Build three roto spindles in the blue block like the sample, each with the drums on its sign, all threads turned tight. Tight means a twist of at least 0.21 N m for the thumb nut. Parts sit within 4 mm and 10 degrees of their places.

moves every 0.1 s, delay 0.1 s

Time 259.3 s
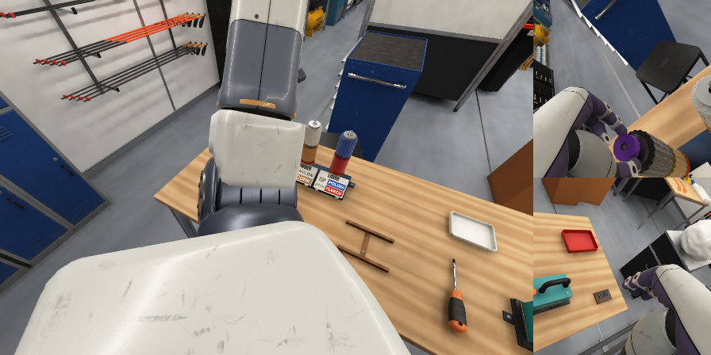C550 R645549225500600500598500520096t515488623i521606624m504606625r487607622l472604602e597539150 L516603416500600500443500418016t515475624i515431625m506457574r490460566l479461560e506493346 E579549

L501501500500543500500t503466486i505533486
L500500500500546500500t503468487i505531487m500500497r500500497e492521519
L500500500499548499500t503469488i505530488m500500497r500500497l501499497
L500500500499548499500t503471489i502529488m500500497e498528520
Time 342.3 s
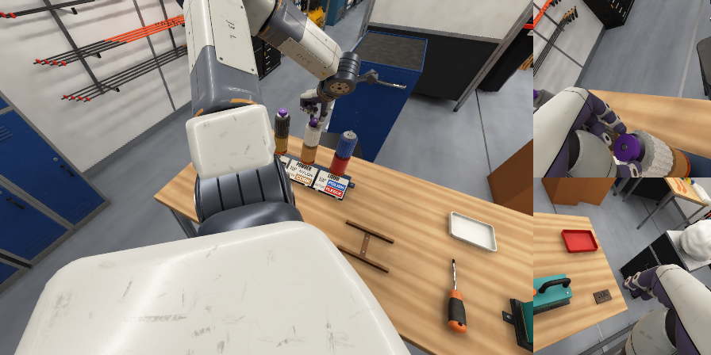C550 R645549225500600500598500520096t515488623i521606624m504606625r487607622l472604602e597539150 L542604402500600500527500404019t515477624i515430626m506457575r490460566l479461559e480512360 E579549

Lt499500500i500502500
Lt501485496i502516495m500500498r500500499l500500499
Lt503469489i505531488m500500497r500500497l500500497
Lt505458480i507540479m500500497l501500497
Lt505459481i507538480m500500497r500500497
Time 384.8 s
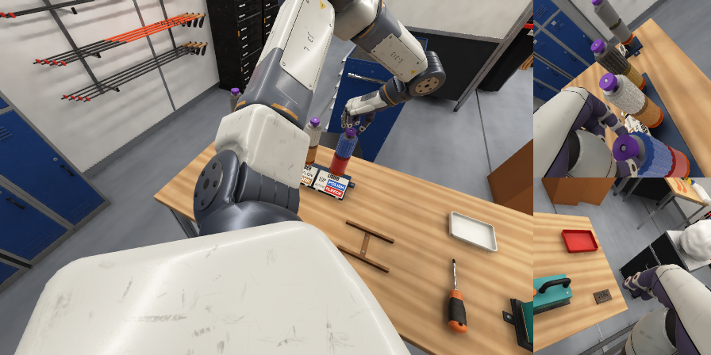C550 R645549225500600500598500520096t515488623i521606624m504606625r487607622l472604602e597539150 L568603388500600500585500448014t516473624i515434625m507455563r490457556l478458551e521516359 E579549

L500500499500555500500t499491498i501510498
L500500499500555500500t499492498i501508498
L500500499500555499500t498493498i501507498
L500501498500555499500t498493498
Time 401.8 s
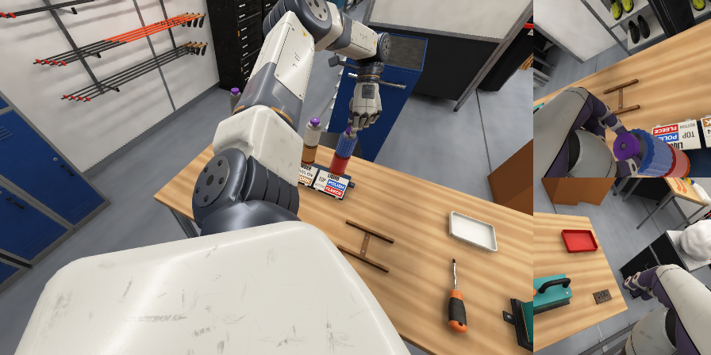C550 R645549225500600500598500520096t515488623i521606624m504606625r487607622l472604602e597539150 L568604387501600500522500597013t516473624i515434625m507455563r490459557l478459551e517529365 E579549

L502500498500556501500t499489497i502514496r500498499
L502500499501555500500t499490497i502513496
L501500499501555500500i502512497
L501499499500555500500t499491498
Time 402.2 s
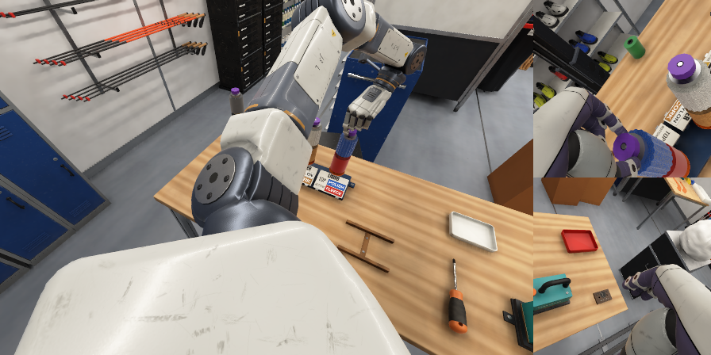C550 R645549225500600500598500520096t515488623i521606624m504606625r487607622l472604602e597539150 L568604387500600500586500551014t516473624i515434625m507455563r490457556l478458551e528525360 E579549

L501499499500556501500t499487497i502514496
L501500499500555500500t499486496i503516495
L501499499500550500500t499485496i503517495
L500499499500543500500
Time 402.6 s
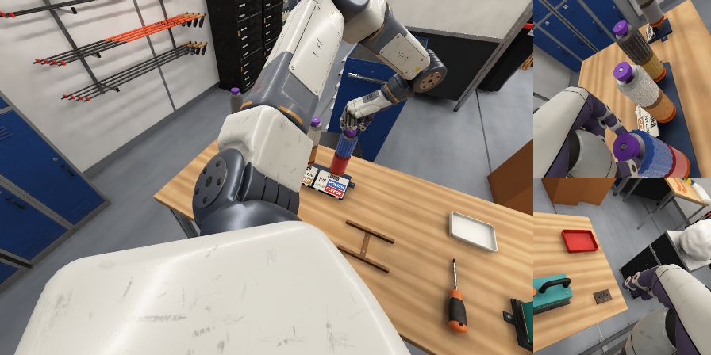C550 R645549225500600500598500520096t515488623i521606624m504606625r487607622l472604602e597539150 L568604387500600500596500473014t516473624i515434625m507455563r490457556l478458551e524517358 E579549

L501499499501535500500
L501499499501527500500
L501499499500516500500t498487497i503516496
hold
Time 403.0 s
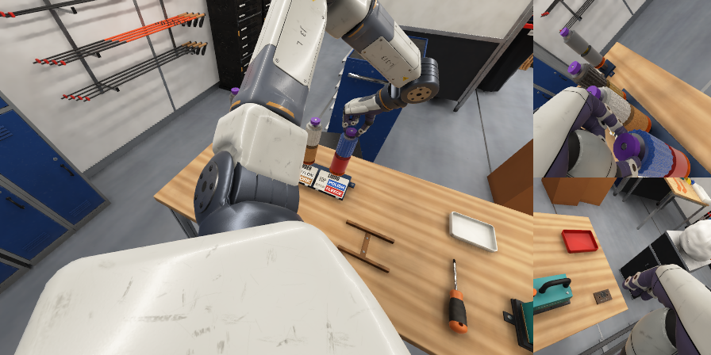C550 R645549225500600500598500520096t515488623i521606624m504606625r487607622l472604602e597539150 L569604387499600500569501428014t517473624i515434625m507455563r490457556l478458551e517513359 E579549

Lt497488497i503515496
Lt496491497i502513496
L500500499500501499500t496490497i502514496l500500501
L500500499500510499500t498478492i504526490m500500502r500501502l501501502e490501504
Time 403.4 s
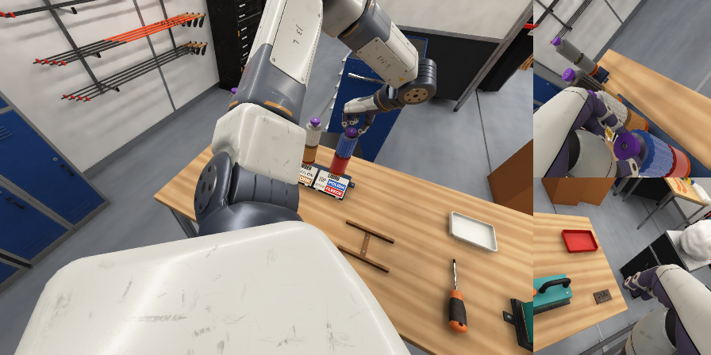C550 R645549225500600500598500520096t515488623i521606624m504606625r487607622l472604602e597539150 L569604387499600500566500424014t517473624i515434626m507455563r490457556l478458551e515513359 E579549

L500499500500519500500t500464485i507538481
L500499500500523500500t501461482i508541478m500500501r500500501l501500500
L501499499500522500500t500461482i508541478m500500499r500499499
L501499499500514500500
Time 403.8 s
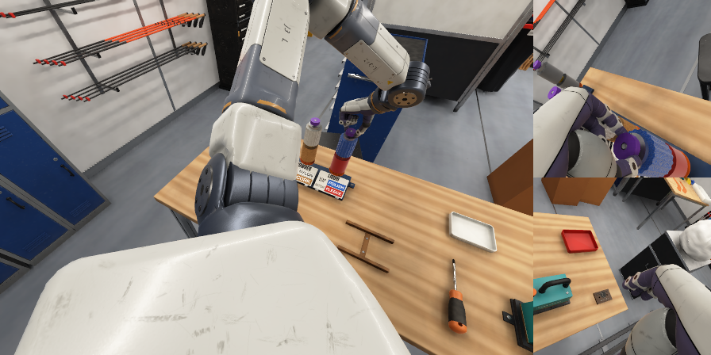C550 R645549225500600500598500520096t515488623i521606624m504606625r487607622l472604602e597539150 L569604387500600500544500410012t517472624i515434625m507455564r490458558l479459552e510513361 E579549

L501499500500506500500l500500499
Lr500500499
hold
L500499500500501500500
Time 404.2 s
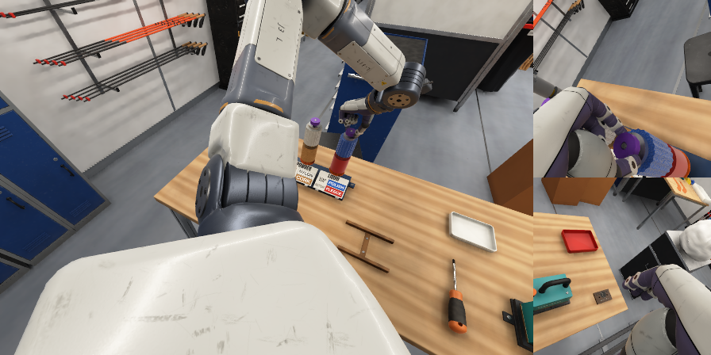C550 R645549225500600500598500520096t515488623i521606624m504606625r487607622l472604602e597539150 L569604387500600500536500407012t517472624i515434625m507455563r490457556l478458551e507513361 E579549

L500499500500510500500
L500499500500520500500
L500499500500524499500
L500500500500522499500
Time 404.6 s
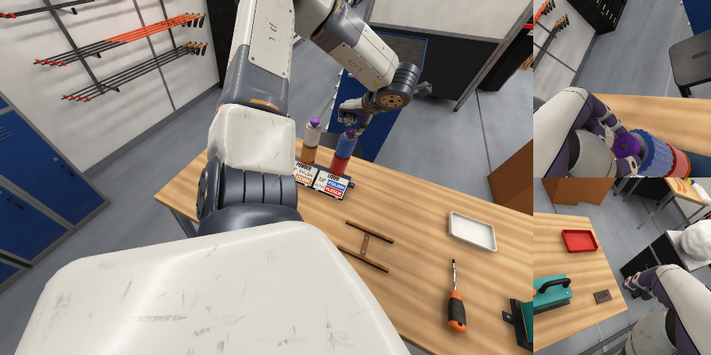C550 R645549225500600500598500520096t515488623i521606624m504606625r487607622l472604602e597539150 L568604387499600500523500403012t517472624i515434625m507455563r490457556l478458551e503513362 E579549

L501499499500514500500
L501499499500506500500t497461481i508542477
hold
hold
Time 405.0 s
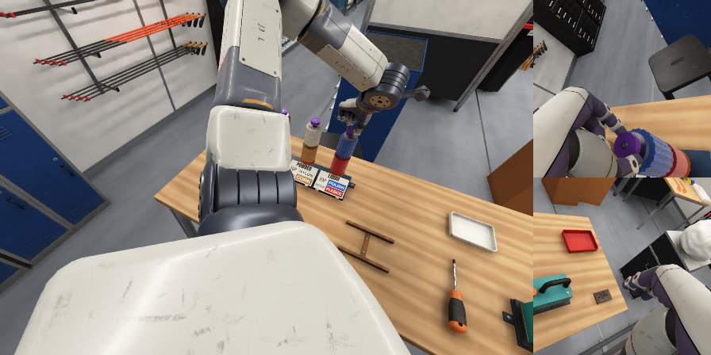C550 R645549225500600500598500520096t515488623i521606624m504606625r487607622l472604602e597539150 L569604387500600500502500400012t519471624i515434625m507455563r490457556l478458551e497514362 E579549

L501499500500510500500
L501499500500519500500
L501499500500522500500
L500499500500519500500
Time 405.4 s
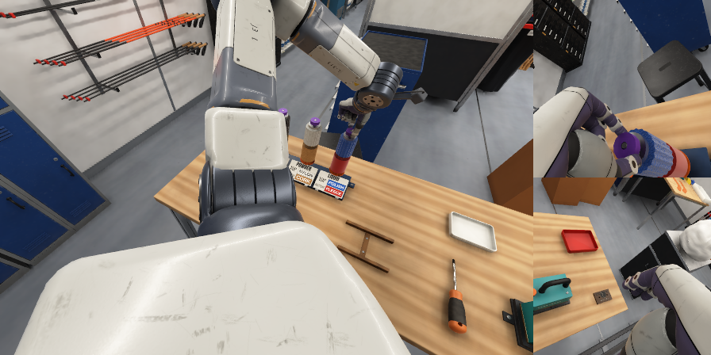C550 R645549225500600500598500520096t515488623i521606624m504606625r487607622l472604602e597539150 L569604387500600500485500401012t518471624i515434625m507455563r490457556l478458551e493514363 E579549

L501499500500512500500t496462482
hold
hold
Lt493462481
L501499499500502499500
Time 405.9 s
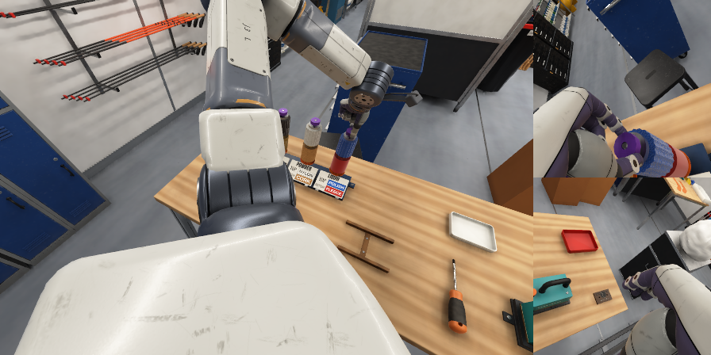C550 R645549225500600500598500520096t515488623i521606624m504606625r487607622l472604602e597539150 L569604387499600500472500404012t520471624i515434625m507455563r490457556l478458551e489514362 E579549

L501499500500506499500
L501499500500509500500
L501499500500507500500
hold
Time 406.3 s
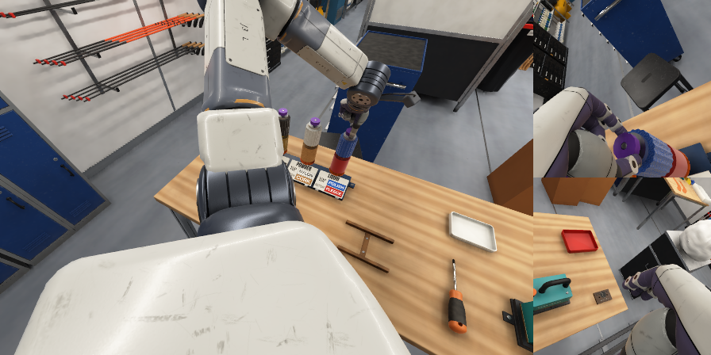C550 R645549225500600500598500520096t515488623i521606624m504606625r487607622l472604602e597539150 L569604387500600501466500406012t518471624i515434625m507455563r490457556l478458551e488514362 E579549

Lt493462482i508543476
hold
L500499500500502500500
L500500500500506500500
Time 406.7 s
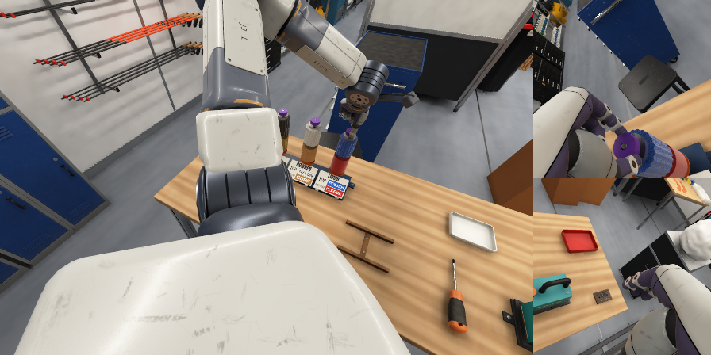C550 R645549225500600500598500520096t515488623i521606624m504606625r487607622l472604602e597539150 L569604387500600501464501407012t518472624i515434625m507455563r490457556l478458551e487514362 E579549

L500500500500510500500
L500499500
L500499500499504500500
hold
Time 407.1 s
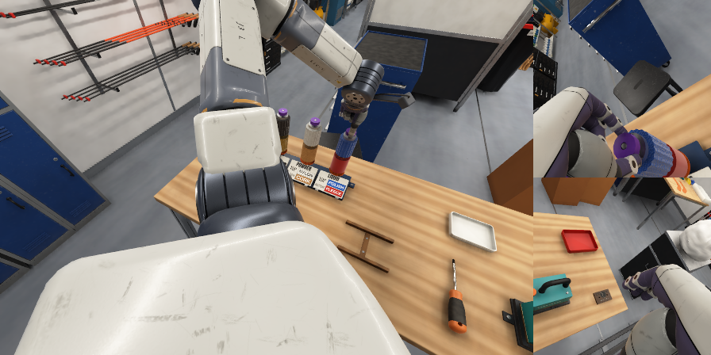C550 R645549225500600500598500520096t515488623i521606624m504606625r487607622l472604602e597539150 L569604387500600500457501410012t518471624i515434625m507455563r490457556l478458551e486513361 E579549

Lt492462481
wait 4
L499499501
hold
hold
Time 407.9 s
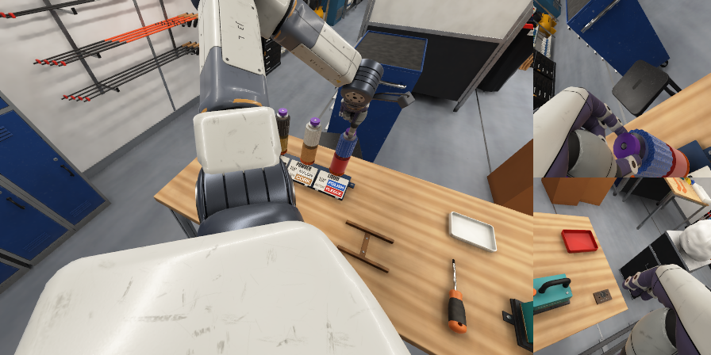C550 R645549225500600500598500520096t515488623i521606624m504606625r487607622l472604602e597539150 L568604387500600500456500410012t518472624i515434625m507455563r490457556l478458551e485513361 E579549

hold
L500499500500500500500t496480493i505524491
L500499500500498500500t500499500i500501500
Lt500502500i500498500
Lt498503500i498496500
